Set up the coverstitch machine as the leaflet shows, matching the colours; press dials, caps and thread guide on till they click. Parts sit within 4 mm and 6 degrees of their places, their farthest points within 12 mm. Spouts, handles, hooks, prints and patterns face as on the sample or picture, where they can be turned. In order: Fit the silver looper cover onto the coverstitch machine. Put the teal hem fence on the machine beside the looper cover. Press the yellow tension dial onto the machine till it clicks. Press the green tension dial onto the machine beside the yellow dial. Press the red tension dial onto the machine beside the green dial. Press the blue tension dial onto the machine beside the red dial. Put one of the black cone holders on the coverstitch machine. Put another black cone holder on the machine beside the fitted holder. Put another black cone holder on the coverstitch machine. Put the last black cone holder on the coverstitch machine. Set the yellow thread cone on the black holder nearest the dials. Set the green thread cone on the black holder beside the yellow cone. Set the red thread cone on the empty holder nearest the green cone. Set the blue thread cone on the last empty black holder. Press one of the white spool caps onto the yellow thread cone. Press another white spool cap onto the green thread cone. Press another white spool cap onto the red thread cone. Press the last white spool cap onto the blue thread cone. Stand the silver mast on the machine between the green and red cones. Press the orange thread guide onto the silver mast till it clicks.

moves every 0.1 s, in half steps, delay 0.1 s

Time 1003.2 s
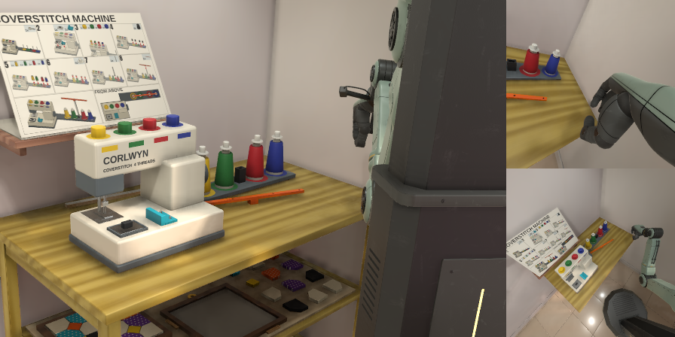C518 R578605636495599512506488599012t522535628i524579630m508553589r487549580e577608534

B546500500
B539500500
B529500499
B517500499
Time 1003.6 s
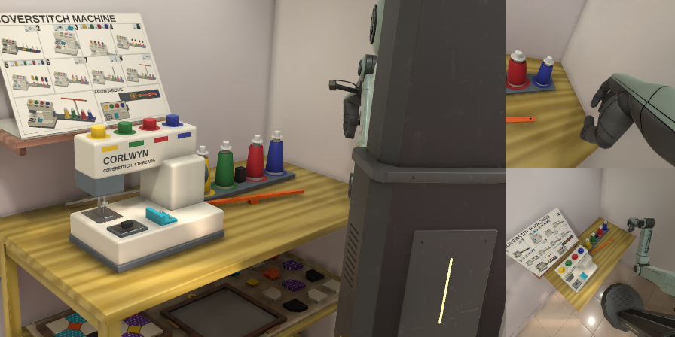C518 R575605657495599512506488599012t522535628i524579630m508553589r487549580e574608554

B506500501
B501500510
B501500523
R496500501 B503500536
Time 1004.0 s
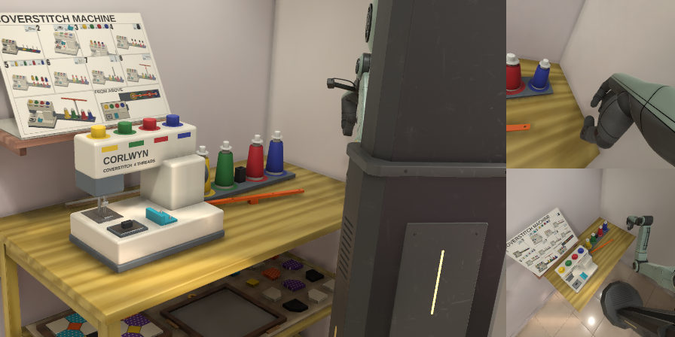C518 R572604661495599512505488599012t522535628i524579630m508553589r487549580e571608559

B504500545
B505501551
B506501556
R499498498 B506501558
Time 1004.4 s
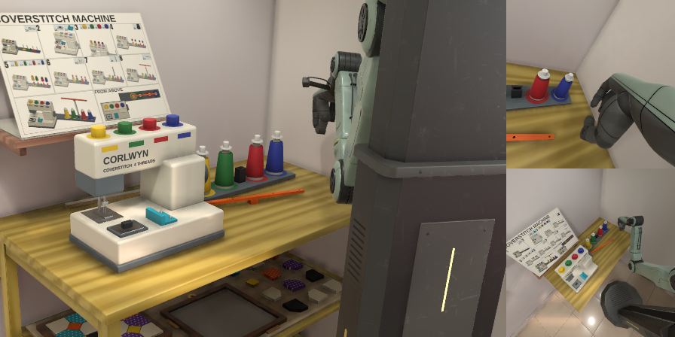C518 R547605661493599511490488599012t522535628i524579630m508553589r487549580e560608560

B505501556
B505501553
B505501547
B504500538
